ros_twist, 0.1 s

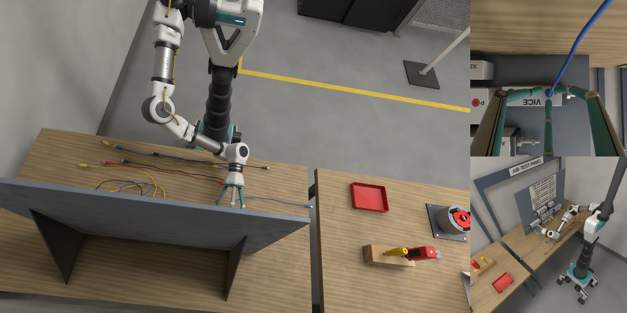R 677 116 918, 97 1 -25, 12 87 48, 26, tips 0 -21 199, 19 9 200, -14 8 199. Base. Camera 911 23 1964, -45 7 -89, -10 99 13

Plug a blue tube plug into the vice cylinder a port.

twist: {linear: {x: -0.049, y: -0.002, z: 0.083}, angular: {x: 0.01, y: 0.27, z: 0.00}}
gripper: {position: 0.028}
thumb: {thumb_x: 0.000, thumb_y: 0.020, thumb_z: 0.000}
index: {index_x: -0.016, index_y: -0.002, index_z: -0.005}
middle: {middle_x: 0.010, middle_y: -0.009, middle_z: -0.002}
cmd_vel: {linear: {x: 0.000, y: 0.000}, angular: {z: 0.00}}
